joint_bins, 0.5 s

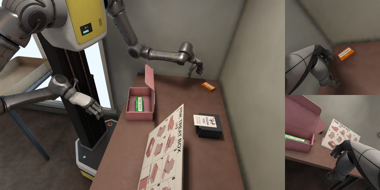R joints -18 55 -80 127 -67 -69 107, 199 -189 917, 27 9 -96, 96 -4 27, 60, tips 12 13 134, 25 89 136, 7 89 135, -11 89 132. L joints 11 16 -3 88 -13 -77 62, 595 442 887, 3 -5 -100, -59 -81 2, 73, tips 11 -6 134, 25 -96 135, 6 -96 135, -11 -97 132. Torso joints 916. Base. Camera 686 -618 1551, -33 68 -65, 90 43 -1

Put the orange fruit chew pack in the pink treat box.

128 128 128 128 127 128 129 148 128 128 128 128 128 128 128 128 128 128 128 128 176 132 129 30 125 182 156 181 128 128 128 128 128 128 128 128 128 128 128 128 128 128 128 128
